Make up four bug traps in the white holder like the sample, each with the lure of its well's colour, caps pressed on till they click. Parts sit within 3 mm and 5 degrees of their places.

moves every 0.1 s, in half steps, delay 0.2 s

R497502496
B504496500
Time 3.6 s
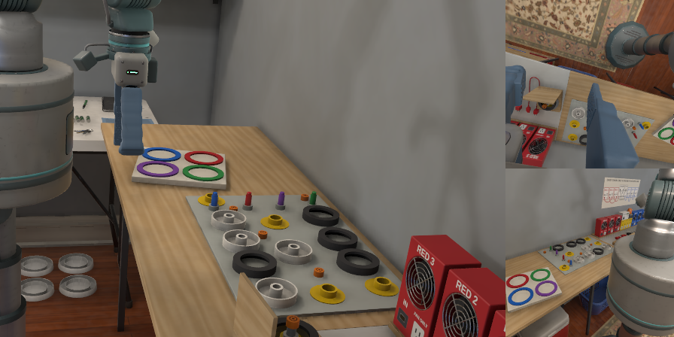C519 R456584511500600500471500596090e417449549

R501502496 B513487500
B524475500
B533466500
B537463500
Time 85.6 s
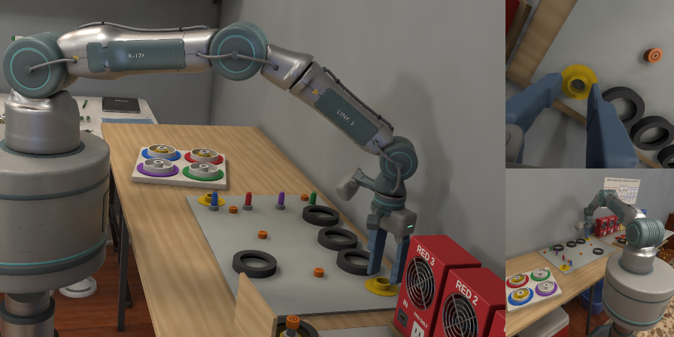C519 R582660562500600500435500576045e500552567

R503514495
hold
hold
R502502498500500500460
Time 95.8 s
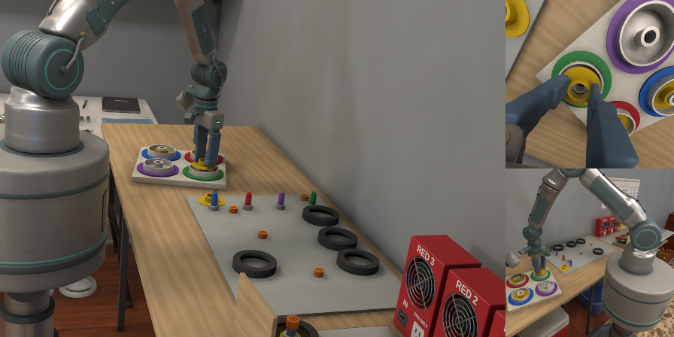C519 R479652694500600500435500576034e448507644

R499500496
hold
hold
hold
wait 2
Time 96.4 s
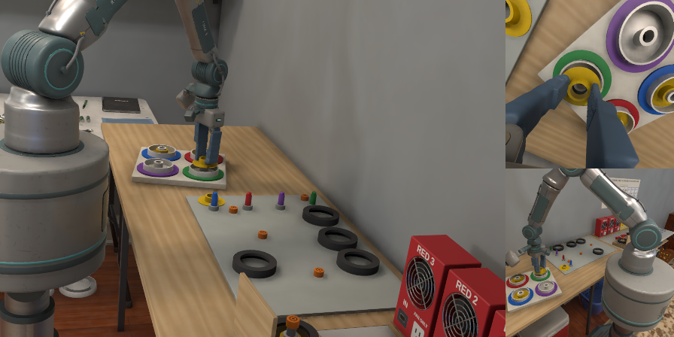C519 R479651694500600500435500576034e448507644

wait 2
R497504496
R497506495
R497506495
R497506495
R497508496
R499510496
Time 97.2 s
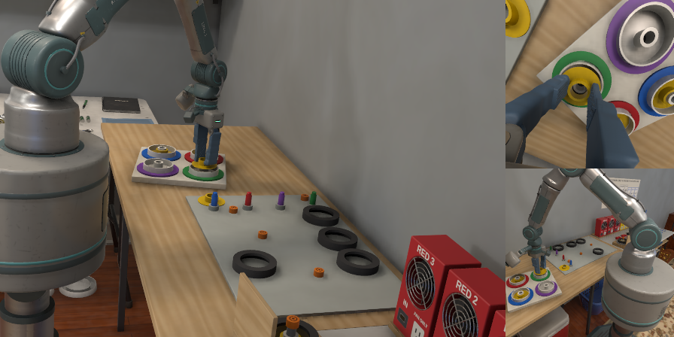C519 R479652693500600500435500576034e449507644

R500508498
R500510498
hold
hold
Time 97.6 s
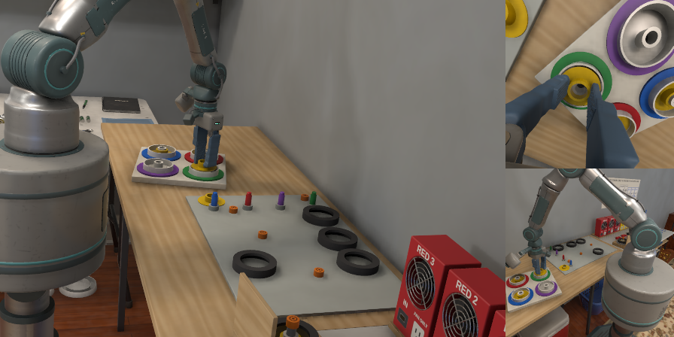C519 R479654693500600500435500576034e449509645

hold
R499506496
R499512496
R499514496
R499512496
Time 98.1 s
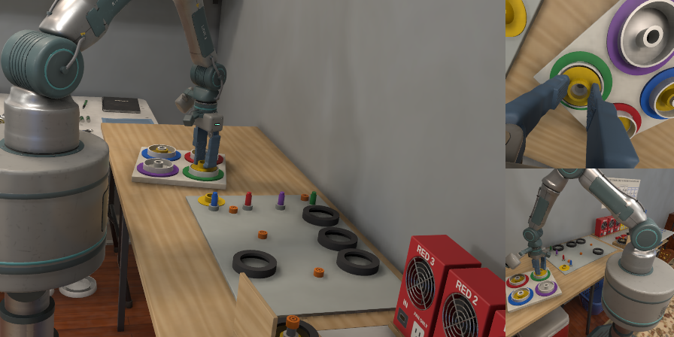C519 R479655693500600500435500576034e449509646

hold
hold
hold
R498500500500498500510
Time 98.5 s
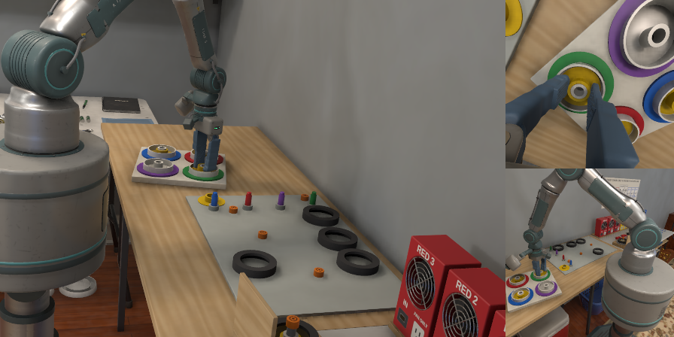C519 R479656693500600500435500576034e450510646

R496500501500498500504
R496502501
hold
hold
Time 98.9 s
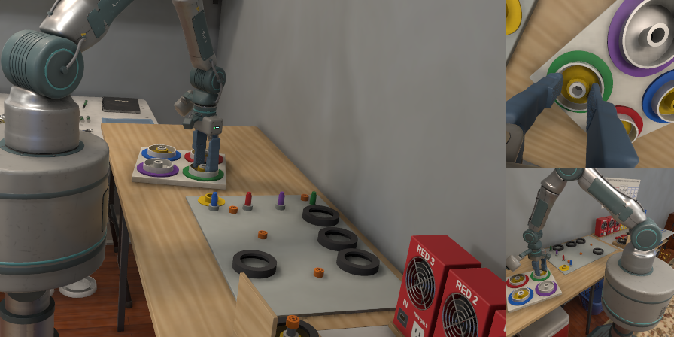C519 R478656694500600500435500576039e450510646

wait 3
R499476496
R499454496
R499442496
R500448490500498500506
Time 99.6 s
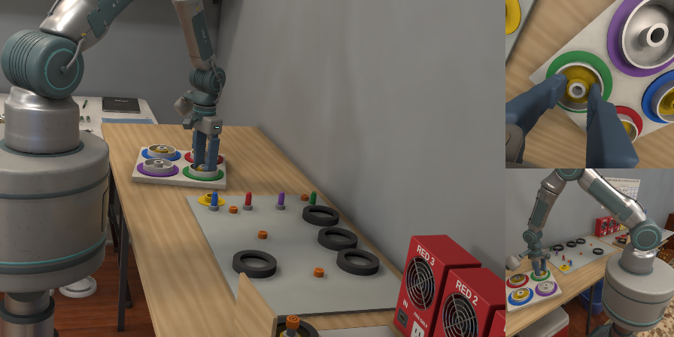C519 R478654694500600500435500576039e448507645

R505456464500494500500
R511464432500488500500
R515476405500482502500
R517486394500478502500
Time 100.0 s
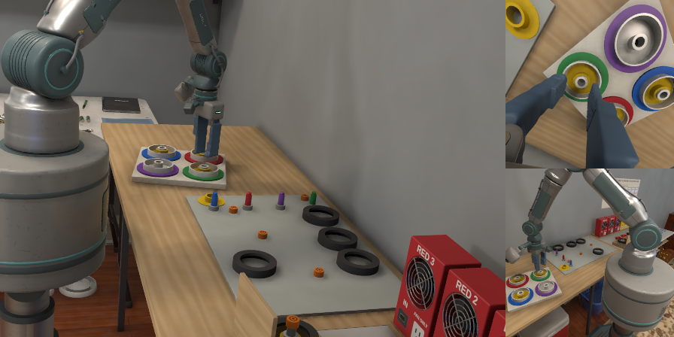C519 R479644690500600500433500574045e446500638

R516498390500478500500
R516508390498478500500
R515522393498480500500
R517536403498482500500
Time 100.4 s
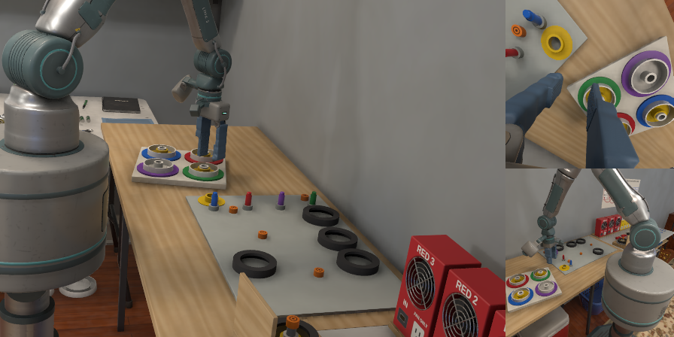C519 R482641670500600501423500563045e449494627

R510552431500486500500
R505560462
R501550485
R499532494
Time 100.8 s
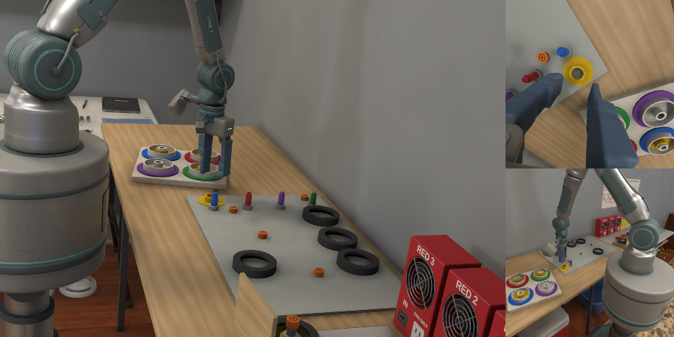C519 R485650653500600501416499554045e457498624

hold
R497504496500498500500
hold
R500502498500500500500
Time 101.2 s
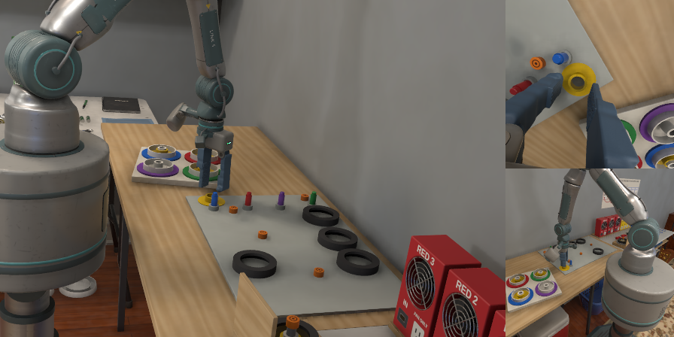C519 R485654652500600500416500554045e459501625

hold
hold
hold
R501510496
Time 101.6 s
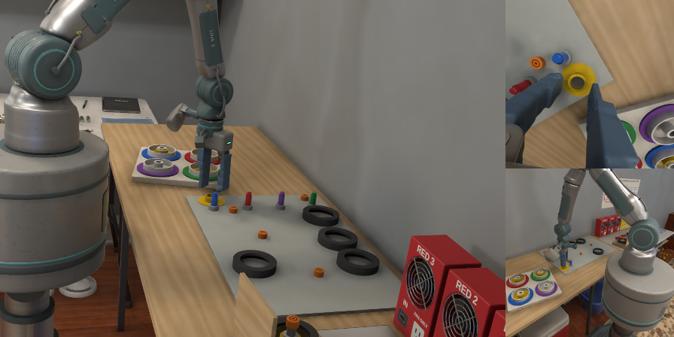C519 R485654653500600500416500554045e459501626

R503520493
R503530493
R501530496
R499526496
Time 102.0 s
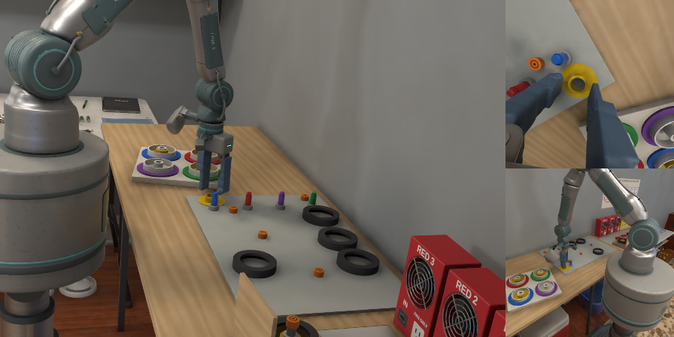C519 R486657652500600500416500553045e461503627

R501520496
R501514494
R501508496
hold
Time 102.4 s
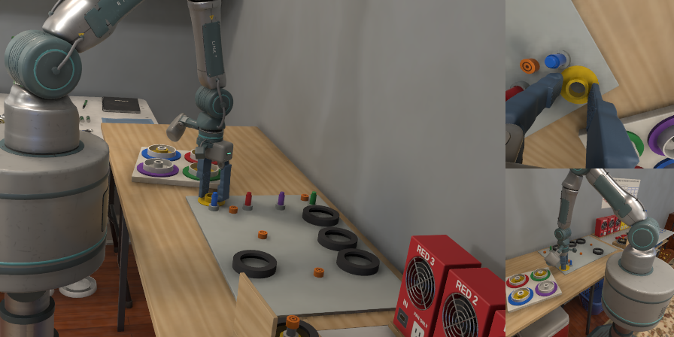C519 R486662652500600500416500554045e464506628

hold
R499502496500500500460
R499502496500500500460
R500502498500500502460
R498500498502500502460
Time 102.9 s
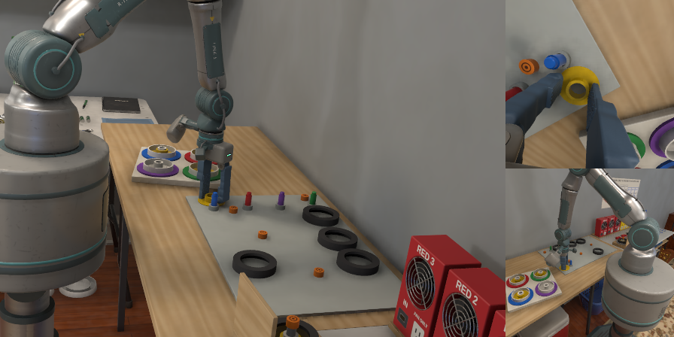C519 R486662652500600499416501554042e464507628

R499500496502500500490
R499500496500500500490
R499502496500500500490
hold
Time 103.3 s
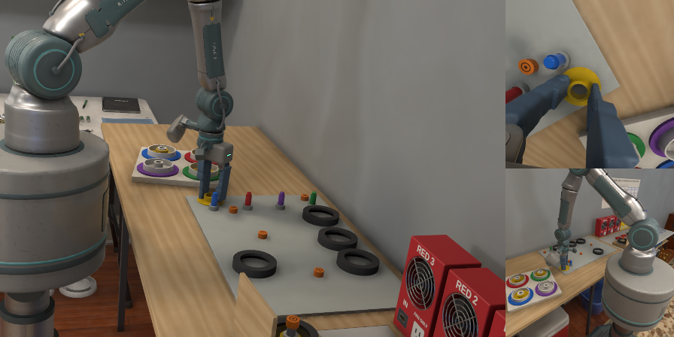C519 R486662652500600500416500554034e464506628

hold
hold
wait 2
R500478498
R498456498
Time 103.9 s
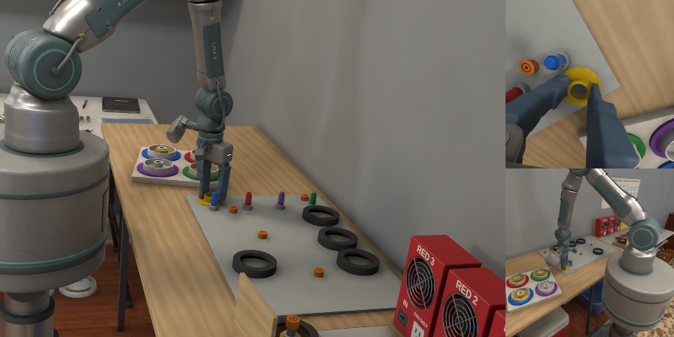C519 R486662652500600500416501554034e464507628

R489432508502502502500
R475428519500506502500
R454440544500510502500
R435462562500512502500
